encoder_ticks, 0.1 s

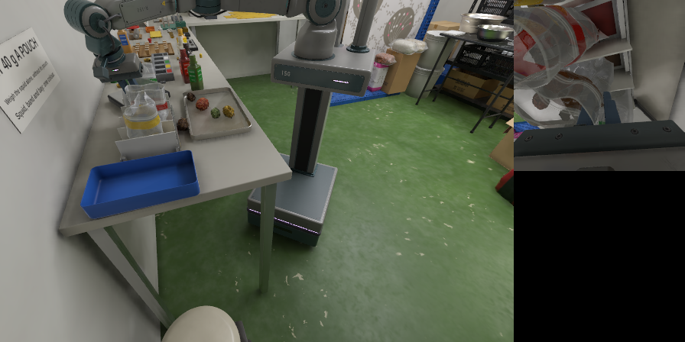R joints 62 85 80 54 92 -101 -44, 539 -434 932, -30 -9 -95, 55 -83 -9, 13. Torso joints 592. Base. Camera 1029 191 1236, -69 -30 -66, -40 92 0
2759,3013,2954,2662,3094,895,1548,13,592,0,0,2048

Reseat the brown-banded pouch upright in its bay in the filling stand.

2759,3013,2954,2662,3094,895,1548,12,592,0,0,2048
